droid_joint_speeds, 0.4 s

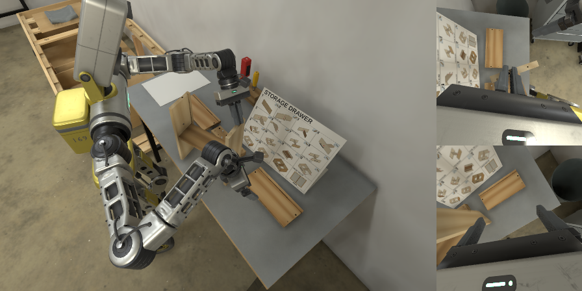R joints 98 85 -79 118 84 -83 32, 430 -378 315, 48 0 -88, 1 -100 0, 110. L joints 87 -6 -56 69 78 -86 -9, 469 -173 368, 11 -56 -82, -98 -18 -1, 6. Torso joints 450. Base. Camera 239 -709 1001, 17 57 -80, 96 -28 0

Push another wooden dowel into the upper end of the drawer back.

[0.00, 0.00, 0.00, 0.00, 0.00, 0.00, 0.00, 0.00, -0.01, 0.01, -0.01, 0.03, -0.02, 0.01, 0.00, 1.00, -0.001, 0.000, 0.000, 0.000]
